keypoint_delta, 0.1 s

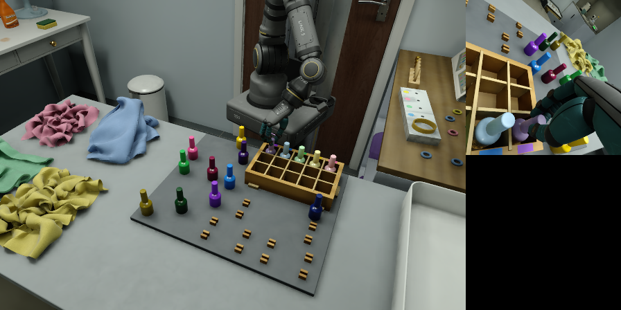R 121 565 754, -3 100 0, -91 -3 -42, 7, tips 12 30 104, 20 48 106, 5 50 105. Base. Camera 1439, 1 64 77, 100 -1 0

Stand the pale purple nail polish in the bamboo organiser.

R500502500494499497506500503t500506498i500496499m500496498 B500500500
